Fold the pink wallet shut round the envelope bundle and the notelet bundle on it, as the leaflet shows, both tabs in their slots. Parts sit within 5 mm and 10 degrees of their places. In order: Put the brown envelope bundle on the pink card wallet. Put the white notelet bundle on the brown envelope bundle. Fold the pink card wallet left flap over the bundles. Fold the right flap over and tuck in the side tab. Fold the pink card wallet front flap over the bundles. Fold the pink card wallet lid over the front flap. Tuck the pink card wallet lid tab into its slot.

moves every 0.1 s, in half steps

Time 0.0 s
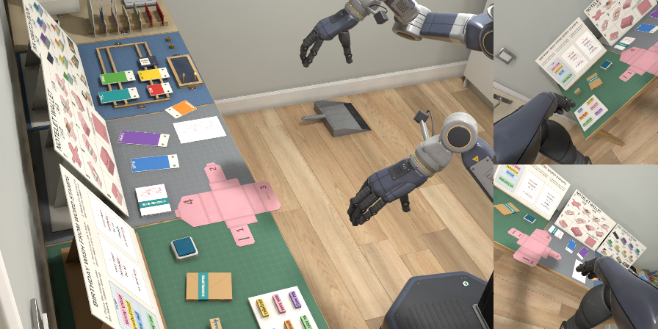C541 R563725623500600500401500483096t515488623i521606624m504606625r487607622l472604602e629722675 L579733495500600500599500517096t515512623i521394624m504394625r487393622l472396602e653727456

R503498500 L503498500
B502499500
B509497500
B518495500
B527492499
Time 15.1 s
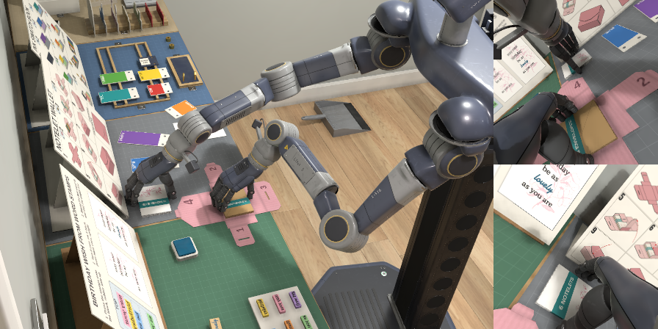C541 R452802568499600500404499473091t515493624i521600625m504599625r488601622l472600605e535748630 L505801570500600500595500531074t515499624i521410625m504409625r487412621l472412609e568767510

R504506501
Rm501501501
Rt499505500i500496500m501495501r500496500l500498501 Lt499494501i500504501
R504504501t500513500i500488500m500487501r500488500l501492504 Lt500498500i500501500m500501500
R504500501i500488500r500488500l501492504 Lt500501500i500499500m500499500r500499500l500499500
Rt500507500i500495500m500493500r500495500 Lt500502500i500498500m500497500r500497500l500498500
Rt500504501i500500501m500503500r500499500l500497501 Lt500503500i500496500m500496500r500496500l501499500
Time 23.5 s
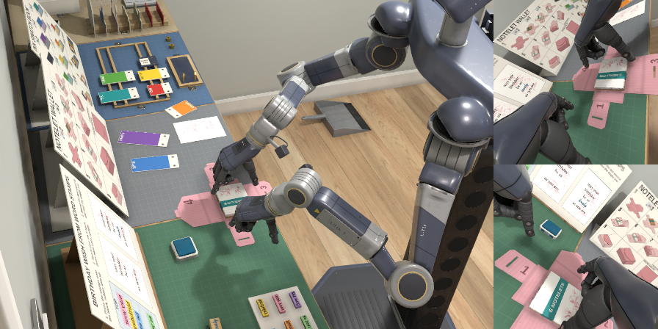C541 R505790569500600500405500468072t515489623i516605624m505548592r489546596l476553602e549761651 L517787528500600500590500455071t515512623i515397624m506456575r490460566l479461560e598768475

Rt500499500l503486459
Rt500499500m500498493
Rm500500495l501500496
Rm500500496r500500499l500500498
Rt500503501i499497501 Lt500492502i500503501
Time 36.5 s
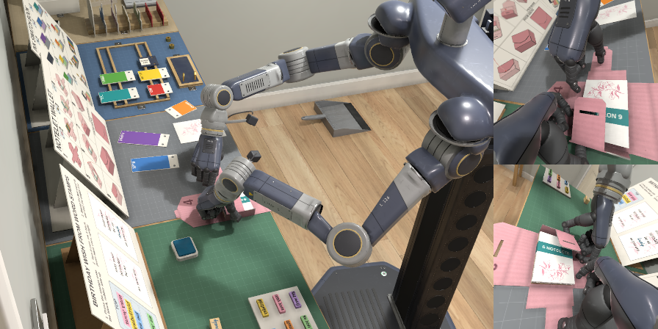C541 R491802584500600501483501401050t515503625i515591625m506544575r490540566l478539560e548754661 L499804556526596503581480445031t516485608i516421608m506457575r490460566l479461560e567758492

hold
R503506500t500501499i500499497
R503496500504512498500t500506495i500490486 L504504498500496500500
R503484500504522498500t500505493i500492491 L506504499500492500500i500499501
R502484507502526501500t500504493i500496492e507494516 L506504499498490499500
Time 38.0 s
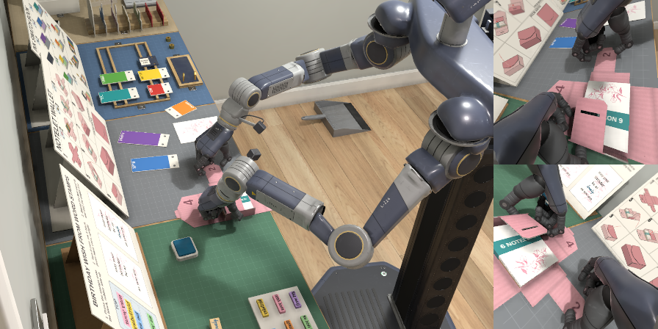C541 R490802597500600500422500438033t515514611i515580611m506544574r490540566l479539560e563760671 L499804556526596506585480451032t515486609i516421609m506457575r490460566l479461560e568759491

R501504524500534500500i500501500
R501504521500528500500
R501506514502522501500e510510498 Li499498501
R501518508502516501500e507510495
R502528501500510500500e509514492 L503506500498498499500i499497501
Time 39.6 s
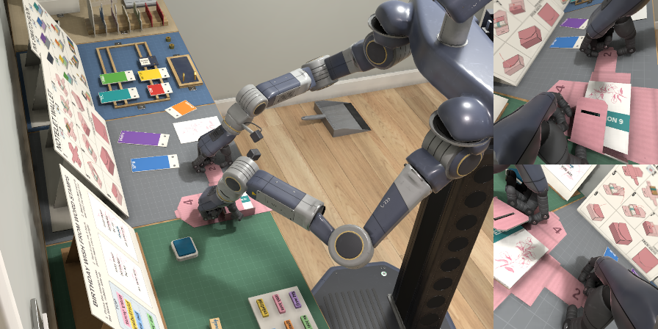C541 R490806602499600502408500460026t516519607i516576608m506544573r490540565l479539559e567765669 L499805556526596506585480451032t516486608i516422608m506457575r490460566l479461560e568759492

R502466494511496506500m500500497r500500497l501501497 Li498495503
R505464491515494507500t500512497m500500497r500500497l501500497 Lt500499501
R506468487518494507500i502487495m500500497r500500497l500500498
R506470484519492508500m500500497r500500497l500500498 Li498494502
R505476481519492511500e468478492 Lt501499500
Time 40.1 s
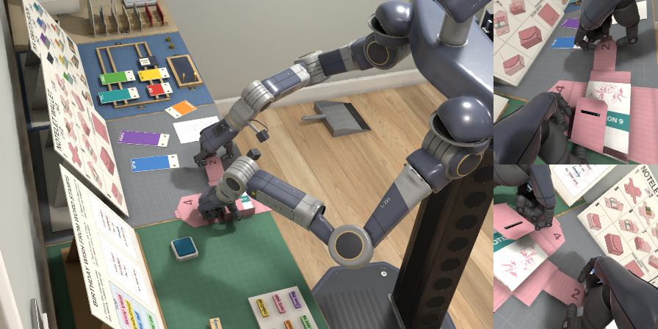C541 R491798601493599515410500456024t517520607i516575608m506544568r490540561l479539555e561761668 L499804556526596506585480451032t515486609i516422609m506457575r490460566l479461560e568759492

R507482482519492511500t501508498i501493499m500500497r500501497l500501498
R506490489t500493502i498507504m500500506r500500507l500500506
Rm500499507r499502506l500499506 Lt501499499i499494502
Rm500500506r499500506
R500500500500500500500i500502501m500500503
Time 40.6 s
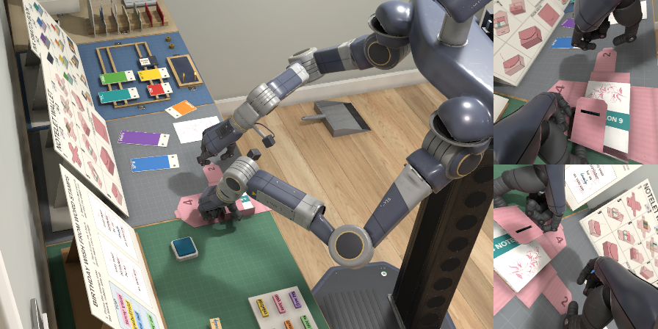C541 R492794598486596524412500452018t517523606i517571607m506543573r490541565l479539559e557758667 L499804556526597506585480451031t516485608i516421609m506457575r490460566l479461560e568759492

hold
L500500500500500500500i498493502
hold
hold
hold
Li499497501
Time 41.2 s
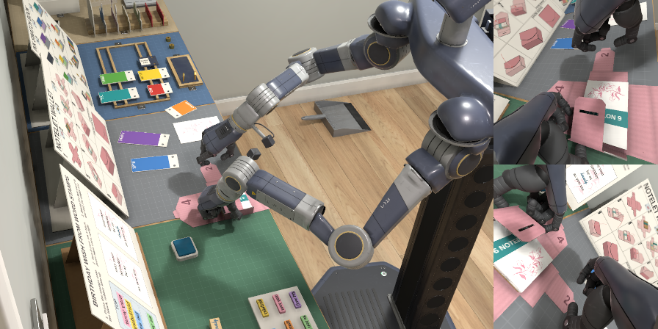C541 R491794598486596524412500452019t517523606i517571608m506543574r490540566l478539559e557758667 L499804556525597506585481451033t516485608i515418610m506457575r490460566l479461560e568759491

Rt500499500i500501500 Li499498501
R499506504494502498500t499491503i498509502
R495514509487502494500t498490504i498509503 L504508498t500501500i499499501
R491522514481504489500 L504510498
R490528518475506487500 L504512498i499499501
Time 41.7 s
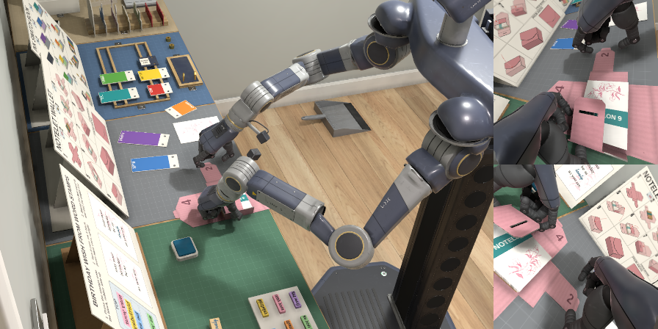C541 R490798600493599514411500454033t515513610i515580611m506543574r490540566l478539559e560760669 L498804556525597507585482451033t516486608i515419609m506457575r490460566l479461560e569759491

R489528517475506487500t500499500 L504514498i499500501
R491522514479504491500
R495514509487502494500 Li499499501
Lt500499500
Li499499501
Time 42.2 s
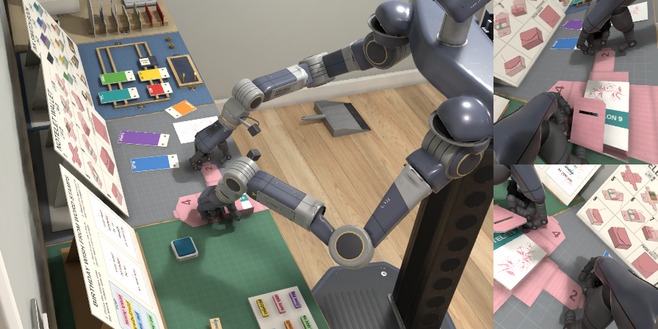C541 R488803602500600500410500456034t515513610i515580611m506543574r490540566l478539559e565763670 L498805556524597507585482451033t516486608i516420608m506457575r490460566l479461560e569759492

hold
Li499500502
R500504497500502500500
R498512499
R498516499500502500500
R500514500
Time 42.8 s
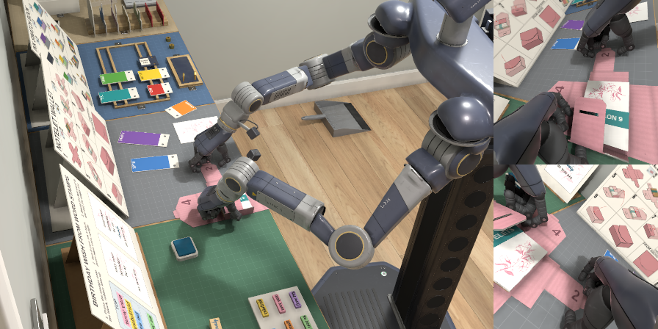C541 R488806602500600500409500458034t515513610i515580611m506543574r490540566l478539559e566764669 L498804556524597507585482451032t516486608i516420608m506457575r490460566l479461560e569759492

R501510498
hold
Ri500501501
Rt500500501
Rt500501500i500500499 Li499501502
R502506501t501505497i501496497
R500508503i501495497
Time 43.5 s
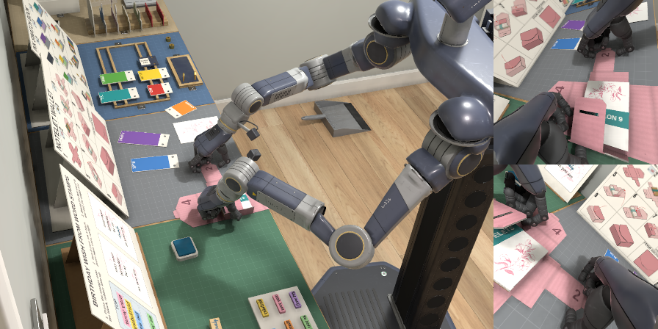C541 R488806602500600500409500458032t515514609i516579609m506543574r490540566l478539559e566765669 L498804556524597507585482451032t516486608i515420609m506457575r490460566l479461560e569759492

Rt501505497
Rt501505499i501495500
Rt500502500i500499500
Rt500505499i500495499m500500498r500500499l500500499
Rt500510498i501491497m500500497r500500497l501500497
Rt501512497i502488496m500500497
Rm500500497r500500497l501501497
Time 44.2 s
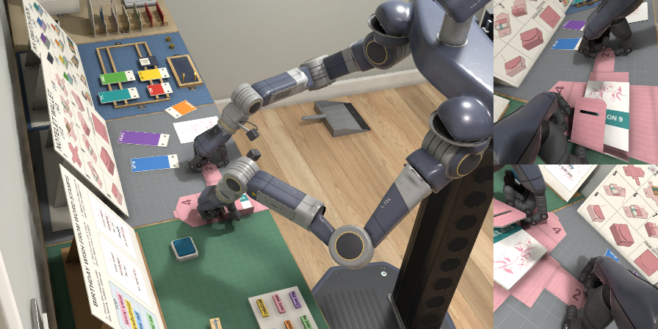C541 R488807602500600500409500458026t516518607i516576607m506543572r490540563l479539557e566765669 L498804556524597507585482451032t516486608i515421609m506457575r490460566l479461560e569759492

R503498500t501513497m500500497r500500497l501501497
R503492500502498501500i502487496m500500497e493492505
R501484498505498504500m500500497r500501497l500500498e488488505
R503478497507498504500
R504472493511496506500m500500497r500501497l500500498
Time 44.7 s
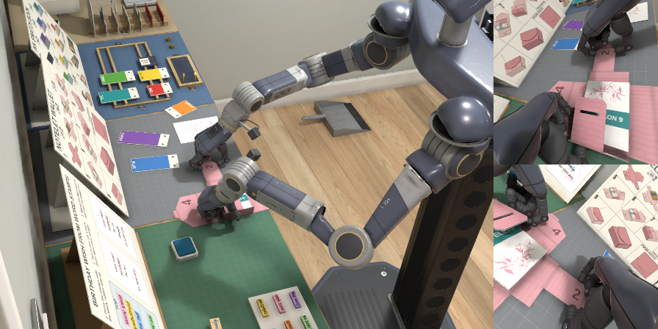C541 R488804602499600503410500457026t517519607i516576608m506543567r490540560l479540554e564763670 L498804556524597507585482451032t516486608i516421609m506457575r490460566l479461560e569760492

R503468490515494507500
R505470488515494507500
R507472485515494510500m500501498r500501499l500501499
R508476484518494510500
R508480481518492510500
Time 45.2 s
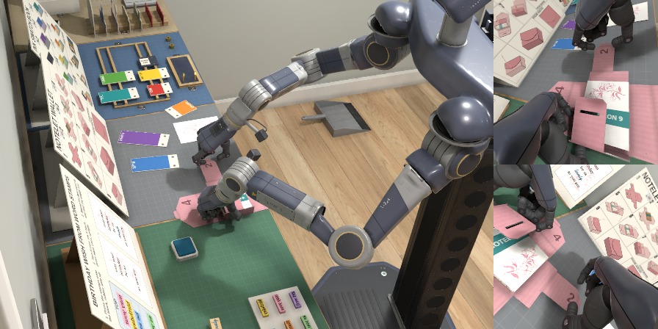C541 R489796600490598518412500452013t517527605i518566605m506544564r490542557l478541552e558759668 L498804556524597507585482451032t516486608i516421609m506457575r490460566l479461560e569760492

R506486487514494509500t501507498i501495499m500501499r500501499l500501499
R502494494t500492502i499508504m500499511r500498509l501498508
Rm500499511 Li499499502
hold
hold
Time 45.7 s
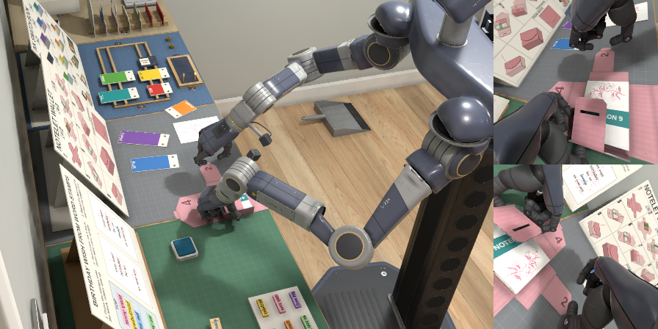C541 R489794598486596524414500450019t517523606i517571608m506543574r490540565l479539559e556758667 L498804556524597507585482451032t516486608i516421609m506457575r490460566l479461560e569760492

L501500498500500500500
hold
Li500498501
L503502500i500498500
hold
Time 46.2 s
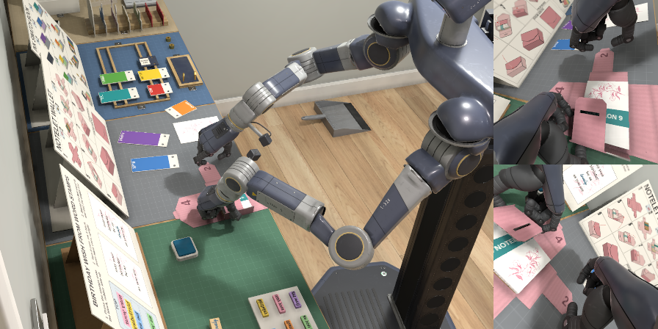C541 R489794598486596524414500450020t517522606i517571608m506543574r490540566l479539559e556758667 L498804556524597507586482451032t515486608i516421610m506457575r490460566l479461560e569760491

R502500501499496502500t500501500i500499500
R500504503494488501500t500504500i500496499m500500499r500501499l500501499 L503506500i500498500
R501508506490478499500t500501500i500499500m499500500r500501500l500501500 L503508500
R501512511487472497500t500505499i501496499m500500499r500500499l500500499 L503510500i499498500
R500512513485468496500t500499500i500501500m500500501r500500501l500500501 L503510500t501499500
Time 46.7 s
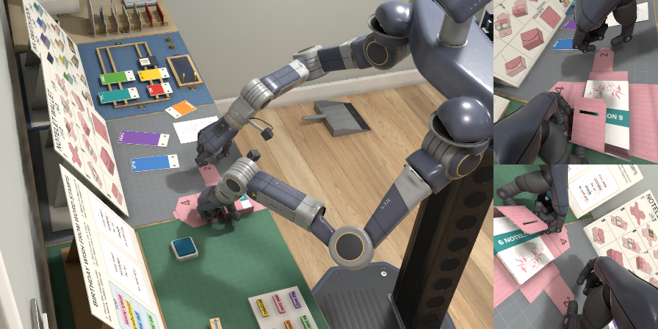C541 R489796599484597517420497440017t517525606i517569607m506543574r490541565l479539559e561758672 L498805556524597507586483451032t515486608i516421608m506457575r490460566l479461560e569760492

R500512513485466496500 L504510498
R500514513485466496500i499502501
R500514513485468493500
R500512513486468491500 Li499497502
R500510513488466493500
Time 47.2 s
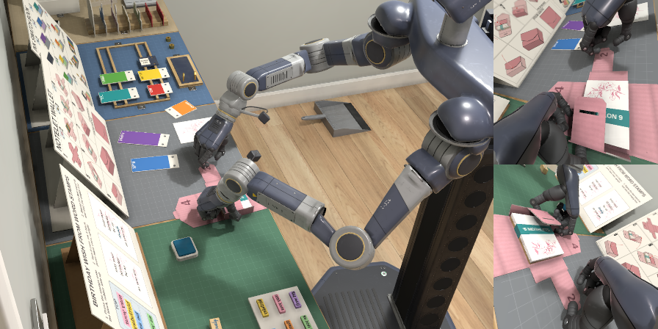C541 R489800602487599499443491419018t517524606i517570608m506543574r490540566l479539560e565755678 L498805556523597507586483451031t516485608i516421608m506457575r490460566l479461560e569760492

R501510511488468493500 Li499497503
R501510508489472494500
R502512504491478495500 Lt500500499
R503522500492480501500
R503526497493484502500 Li499496503
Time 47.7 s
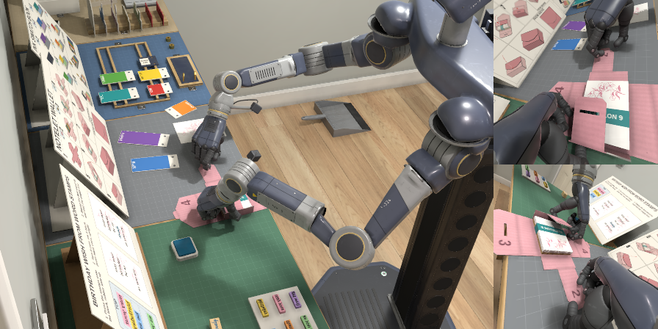C541 R489804604494599485467484407018t517524606i517570608m506543574r490540566l479539560e564758675 L498805557523597507586483451031t516485608i516422608m506457575r490460566l479461560e569760492

R503516497
Lt500500501
R501504498500500500500
Re499496502 Li499496503
Rt499500501 Li499495503
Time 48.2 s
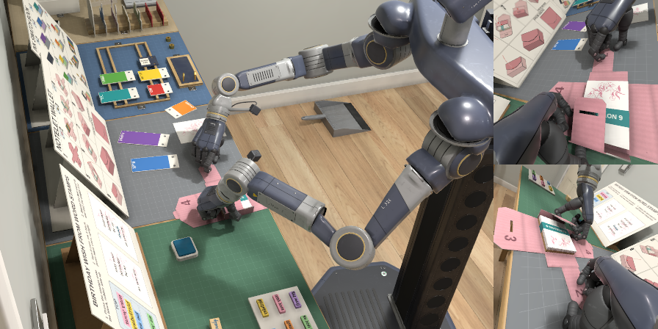C541 R489806604494598483470482406018t517524606i517570608m506543574r490540566l479539560e564758674 L498805556523597507586484451032t515486608i516421609m506457575r490460566l479461560e569760492

hold
R501502498503500500500
R498502496507500498500t499500502
R495500491508500496500
R496500489t500500501
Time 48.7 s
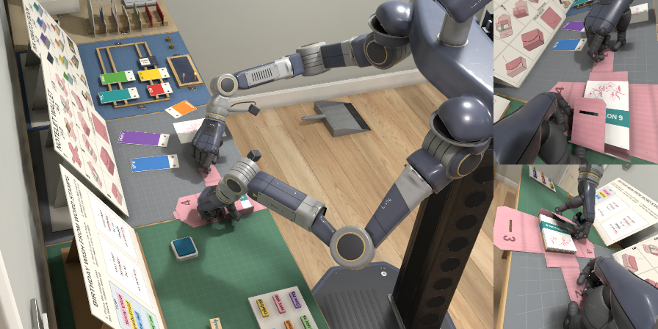C541 R489806603496599487470486406017t516524607i517570608m506543574r490540566l479539560e561756674 L498805556523597508586484451032t515486608i516421609m506457575r490460566l479461560e569760492

R498498490 Lt501500499
R499496494 Li498494502
R501492496
R501486496t501503499 Lt501500500
R502480494
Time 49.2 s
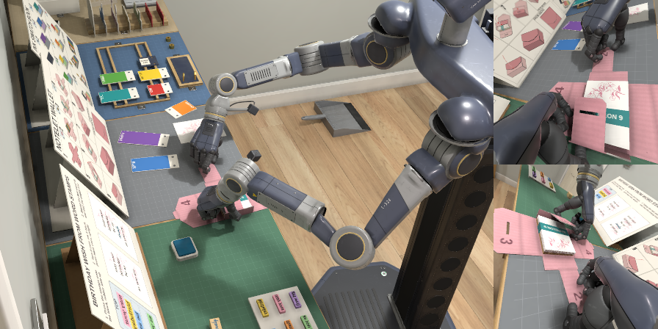C541 R488804602496599488470487405019t516522608i517570608m506543574r490540566l479539560e561755674 L498805556523597507586484451032t516486608i516422609m506457575r490460566l479461560e569760492

R504472493t501503498
R503468490t501504498 Li499493502
R506466484
R508466481t501504499e488482505
R509470479t500502500 Li498493503
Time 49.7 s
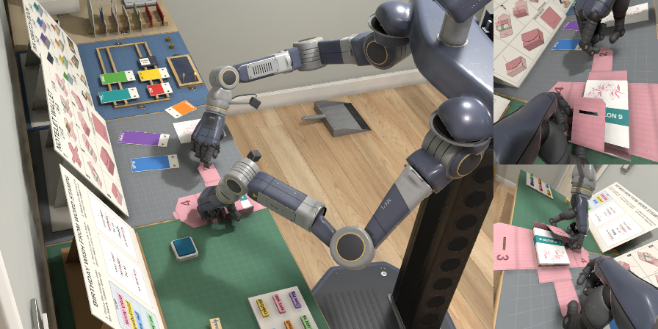C541 R489796599496599488470487405016t517526606i517570608m506543574r490540566l479539560e559752675 L498805556523597508586484451032t516486608i516421608m506457575r490460566l479461560e569760492

R507476482t500499500
R506488489
hold
R500500500 Lt500499501
hold
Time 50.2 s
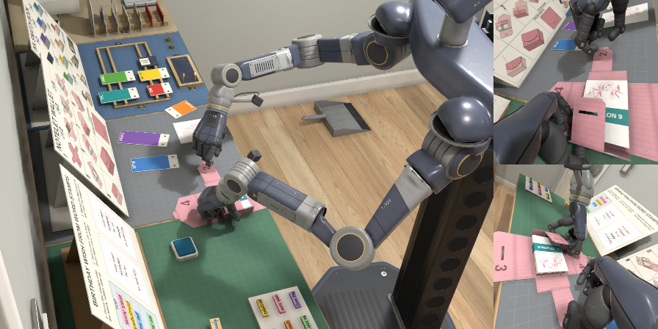C541 R490793597496599488470487406017t517525606i517570608m506543574r490540566l479539560e558751675 L498805556523597508586484451032t516486608i516421609m506457575r490460566l479461560e569760491

R499508504
R496526520499498502500
R493542533
R492544535 Lt500499499
R492540525499498502500
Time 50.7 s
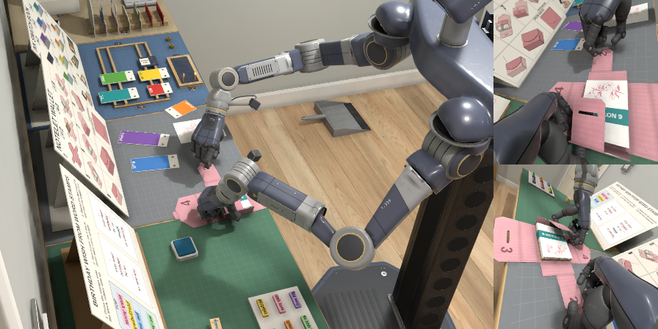C541 R489800602496599487471486405017t517525606i517570608m506543574r490540566l479539560e561755675 L498805556523597507586484451032t515486609i516421609m506457575r490460566l479461560e569760491

R495532509 Lt501499499
R498524496500500500500e497502495
R499510492503500500500e490494497
R501500490504500498500
R501500490t500499501
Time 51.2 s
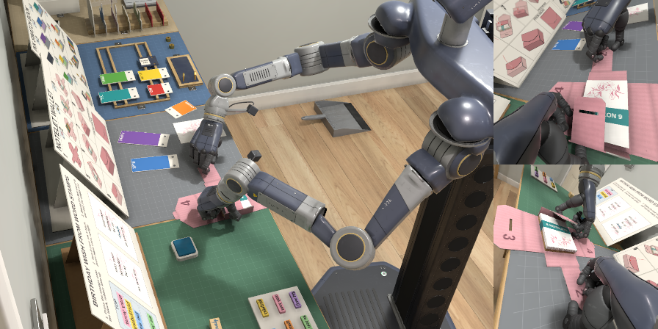C541 R488806603496599487472487405017t517525606i517570608m506543574r490540566l479539560e560756673 L498805556523597508586484451031t516485608i516421609m506457575r490460566l479461560e569760491

R499500494 Lt500501500
hold
Li498494503
hold
hold
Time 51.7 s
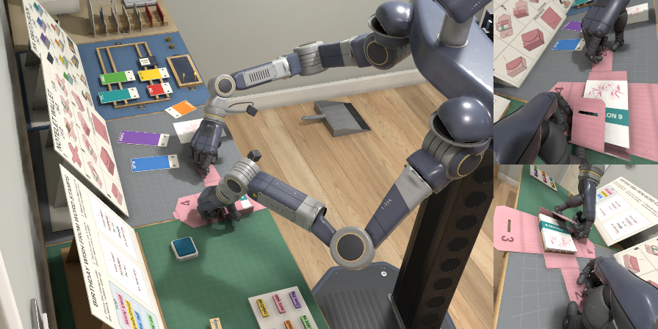C541 R488806602496599488471487405018t517524606i517570608m506543574r490540566l479539560e560756673 L498805556523597508586484451032t516486608i516421609m506457575r490460566l479461560e569760491

R500494497t499501501 Lt500499500
R501488496
R501482496t499501500 Li498493503
R504478495t500502499
R505474491t500503499
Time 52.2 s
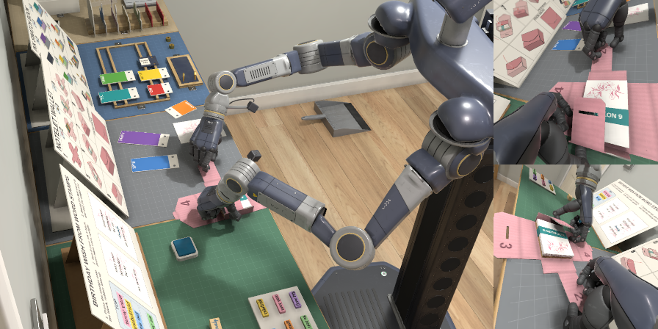C541 R488802601496599488471487405019t516523607i517570608m506543574r490540566l479539560e560755674 L498805556523597508586484451032t516486608i516421609m506457575r490460566l479461560e569760491

R505472488
R506474484t501503499
R507476482
R507480482t501504499
R506484484e492488501
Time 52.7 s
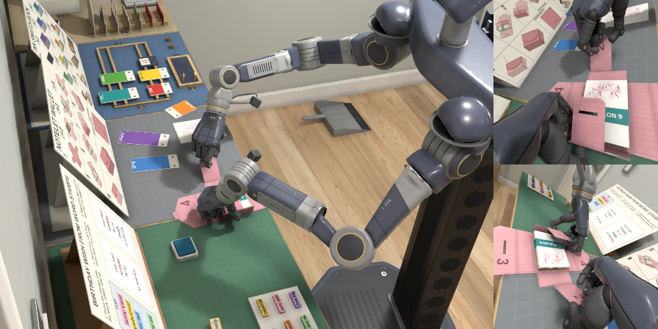C541 R490795598496599488471487405018t517524606i517570608m506543574r490540566l479539560e558752675 L498805556523597508586484451032t516485608i516421609m506457575r490460566l479461560e569760491

R503492490t501503499
hold
hold
hold
R494496516497492500500
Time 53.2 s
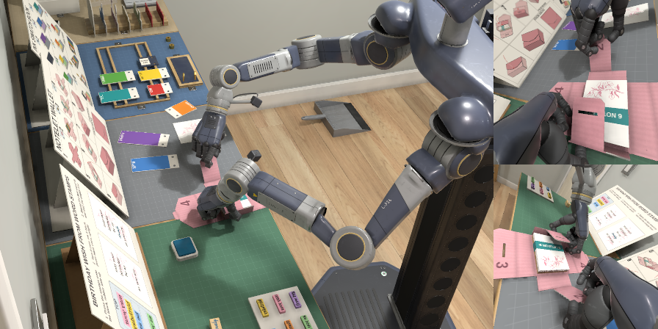C541 R490794597496599488472487405016t517525606i517570608m506543574r490540566l479539560e558751675 L498804556523597508586484451032t515485608i515421609m506457575r490460566l479461560e569760491

R486494535496482502500t500501500
R478506542493478502500t500500501
R473524535489474501500t500498501
R474538522483472502500
R478546508480474502500
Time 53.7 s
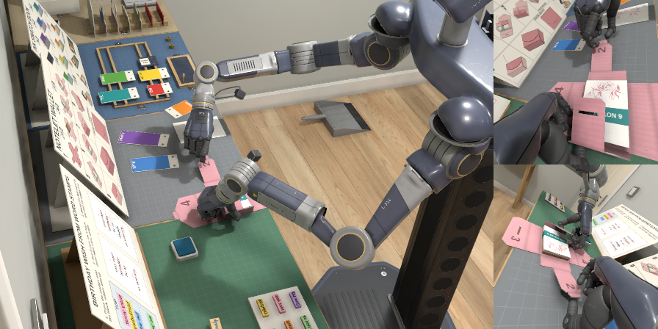C541 R484799605498597477493477403017t517525607i517570608m506543574r490540566l479539560e554753670 L498805556523597508586484451032t516485608i515421609m506457575r490460566l479461560e569760491

R489540501479482501500 Li499493503
R498528499480490502500
R503516500489496501500
Rt499500500
Lt501500499
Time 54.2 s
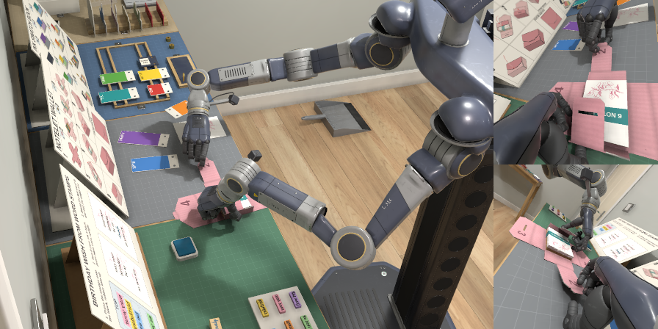C541 R483804605500594465502465407017t517525606i517570608m506543574r490540566l479539560e551755664 L498804556523597508586484451032t515485608i515420609m506457575r490460566l479461560e569760492

Li499494502
R500510497500500500500
R503506490507498501500
R507504482513498500500t499499500e495490506
R504504485518500500500
